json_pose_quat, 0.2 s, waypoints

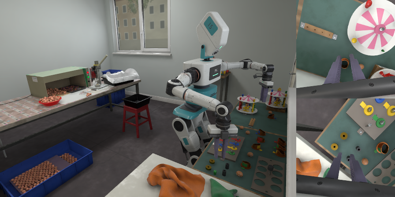R 430 -559 856, 0 1 -100, 77 64 0, 26. L 441 287 912, 0 0 -100, -57 82 0, 26. Base. Camera 705 -1366 1448, -65 69 -33, 74 67 -4
{"right": {"position": [0.430, -0.559, 0.856], "rotation": [0.004, -0.427, -0.904, -0.004], "gripper": 0.026}, "left": {"position": [0.441, 0.287, 0.912], "rotation": [0.002, 0.298, -0.954, 0.000], "gripper": 0.026}, "base": [0.000, 0.000, 0.000]}

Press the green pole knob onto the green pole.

{"right": {"position": [0.430, -0.588, 0.849], "rotation": [-0.001, -0.459, -0.889, 0.000]}, "left": {"position": [0.440, 0.287, 0.912], "rotation": [0.001, 0.299, -0.954, 0.001]}}
